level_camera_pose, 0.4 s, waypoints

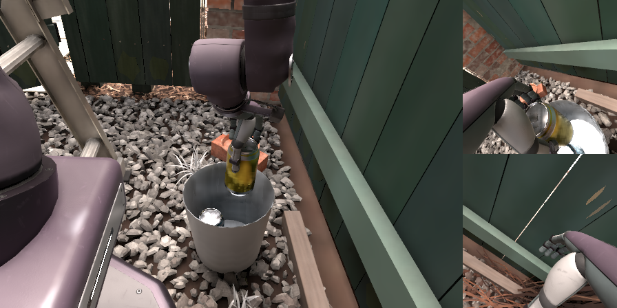R 187 241 -132, 0 100 0, 100 0 6, 114, tips 15 -24 137, 21 109 141, 4 109 141, -13 110 136, -28 111 118. L 54 388 514, 0 100 0, -42 0 -91, 60, tips 16 -4 140, 21 -79 141, 4 -78 141, -12 -72 136, -27 -74 121. Camera 698, 5 60 80, 100 -8 0
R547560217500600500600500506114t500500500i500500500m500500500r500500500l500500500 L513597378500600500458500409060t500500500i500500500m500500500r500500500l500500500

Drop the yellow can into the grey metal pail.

L518622374500600500458500409045t499496499i500505499m500503499
